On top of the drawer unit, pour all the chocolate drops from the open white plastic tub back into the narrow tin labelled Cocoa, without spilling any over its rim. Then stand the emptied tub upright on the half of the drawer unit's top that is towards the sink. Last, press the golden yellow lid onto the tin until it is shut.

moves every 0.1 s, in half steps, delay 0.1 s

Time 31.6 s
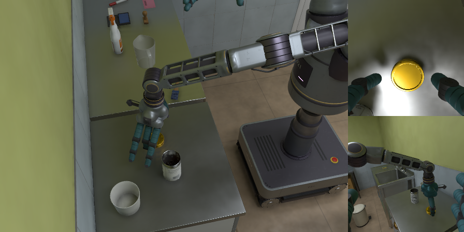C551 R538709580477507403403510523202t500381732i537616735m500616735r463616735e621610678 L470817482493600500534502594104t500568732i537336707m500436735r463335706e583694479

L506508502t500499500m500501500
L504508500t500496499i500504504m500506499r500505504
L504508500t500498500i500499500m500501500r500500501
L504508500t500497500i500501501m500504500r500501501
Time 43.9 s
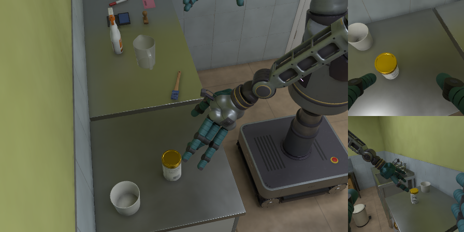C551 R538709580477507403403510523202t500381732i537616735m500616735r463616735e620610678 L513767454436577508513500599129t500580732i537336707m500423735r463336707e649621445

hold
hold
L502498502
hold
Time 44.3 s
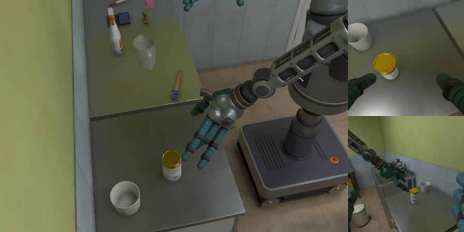C551 R538709580477507403403510523202t500381732i537616735m500616735r463616735e620610678 L513767454436577508513500599129t500580732i537336707m500423735r463336707e649621445

hold
hold
hold
hold
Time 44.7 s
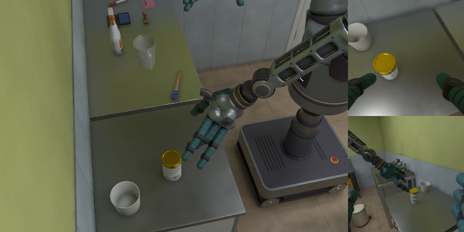C551 R538709580477507403403510523202t500381732i537616735m500616735r463616735e620610678 L513767455436577508513500599129t500580732i537336707m500423735r463336707e648620446

hold
hold
hold
hold
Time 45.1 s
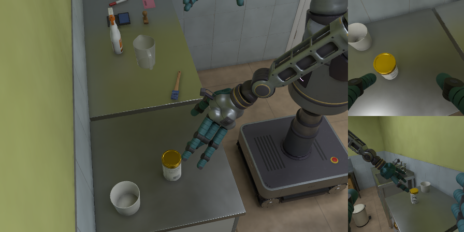C551 R538709580477507403403510523202t500381732i537616735m500616735r463616735e620610678 L513767455436577508513500599129t500580732i537336707m500423735r463336707e648620446

hold
hold
hold
hold
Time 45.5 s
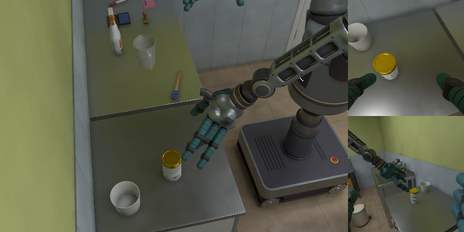C551 R538709580477507403403510523202t500381732i537616735m500616735r463616735e620610678 L513767455436577508513500599129t500580732i537336707m500423735r463336707e648620446

done
